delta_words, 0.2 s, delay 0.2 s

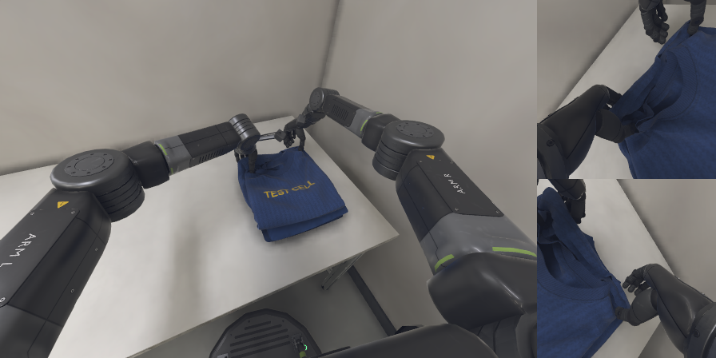R 109 490 617, 11 99 -10, -76 15 64, 40, tips 15 20 124, 21 75 126, 4 74 125, -13 74 122, -27 76 110. L -56 499 501, 2 99 -13, 11 -13 -98, 20, tips 15 -29 124, 21 -64 126, 4 -64 125, -12 -59 122, -28 -61 109. Base. Head -12 45. Camera 1364, 1 75 67, 100 -1 0

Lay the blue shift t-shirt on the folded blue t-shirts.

R left 2 up 6 away 8 tipaway 3 tipleft 3 open 5t500497500i500501500m500502500r500503500l500503500 L left 12 up 1 away 21 tipaway 4 close 2t500499500i500500500m500501501r500501500l501501500 B500500500
